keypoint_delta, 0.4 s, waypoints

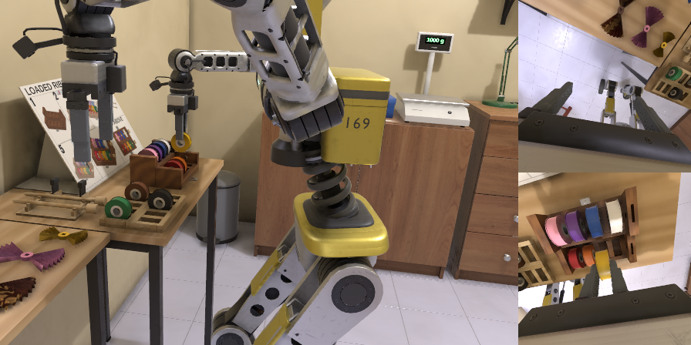R -205 332 1306, 0 100 0, 13 0 99, 20. L -232 189 671, 0 100 0, -4 0 100, 110. Base. Camera 458, 2 31 95, 100 -6 0

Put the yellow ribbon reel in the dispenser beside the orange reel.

R499513500502500519497500480 B500500500
